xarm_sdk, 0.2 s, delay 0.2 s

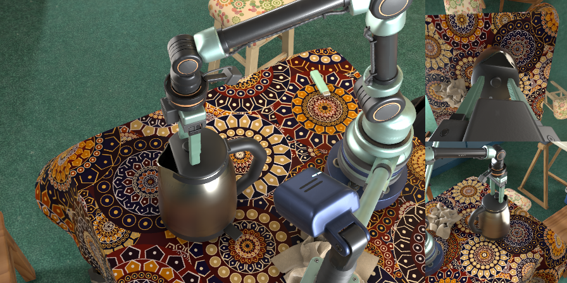R 298 258 1026, 0 0 -100, 76 -65 0, 50. Camera -9 736 1844, 27 -51 -82, -88 -48 0
arm.set_servo_cartesian([298.2, 257.6, 1025.5, 180.0, -0.2, 49.1])
arm.set_gripper_position(531)

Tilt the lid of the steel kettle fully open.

arm.set_servo_cartesian([298.3, 257.7, 1024.4, 180.0, -0.3, 49.1])
arm.set_gripper_position(202)
